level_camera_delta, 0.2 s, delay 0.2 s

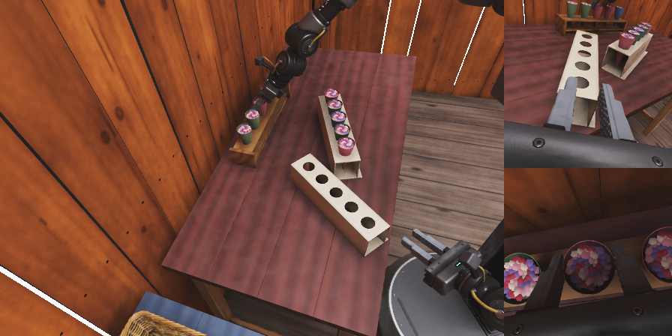R -72 772 975, -57 80 20, 33 0 94, 50. L 274 730 380, -53 21 83, 85 2 53, 24. Base. Camera 899, -9 75 65, 99 12 0

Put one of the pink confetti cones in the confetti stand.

R501498500500500500498 L500500500500500500500 B500500500
